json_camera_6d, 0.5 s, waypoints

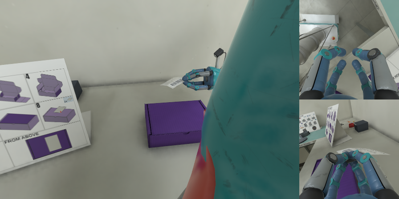R 137 -72 432, -99 7 9, 11 34 94, 0, tips 0 -6 123, 7 0 123, 0 6 122, -7 0 123. L -296 220 59, -7 76 65, -97 9 -21, 22, tips 0 18 123, 17 0 123, 0 -18 123, -17 0 123. Base. Head -56 38. Camera 384, 0 -79 -62
{"right": {"position": [0.137, -0.072, 0.432], "rotation": [-0.037, -0.939, 0.342, 0.108, 0.337, 0.935], "gripper": 0.000, "thumb": [0.000, -0.006, 0.123], "index": [0.007, 0.000, 0.123], "middle": [0.000, 0.006, 0.122], "ring": [-0.007, 0.000, 0.123]}, "left": {"position": [-0.296, 0.220, 0.059], "rotation": [0.219, 0.645, -0.732, -0.973, 0.093, -0.210], "gripper": 0.022, "thumb": [0.000, 0.018, 0.123], "index": [0.017, 0.000, 0.123], "middle": [0.000, -0.018, 0.123], "ring": [-0.017, 0.000, 0.123]}, "base": [0.000, 0.000, 0.000], "head": [-0.976, 0.664]}

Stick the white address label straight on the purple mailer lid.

{"right": {"position": [0.138, -0.072, 0.431], "rotation": [-0.037, -0.939, 0.342, 0.109, 0.336, 0.935], "gripper": 0.000, "thumb": [0.001, 0.007, 0.114], "index": [-0.011, 0.000, 0.112], "middle": [0.002, -0.008, 0.113], "ring": [0.005, -0.003, 0.116]}, "left": {"position": [-0.295, 0.220, 0.059], "rotation": [0.219, 0.646, -0.731, -0.973, 0.092, -0.210], "gripper": 0.022, "thumb": [0.000, 0.018, 0.123], "index": [0.017, 0.000, 0.123], "middle": [0.000, -0.018, 0.123], "ring": [-0.018, 0.000, 0.123]}, "base": [0.010, 0.009, -0.323], "head": [-0.976, 0.664]}
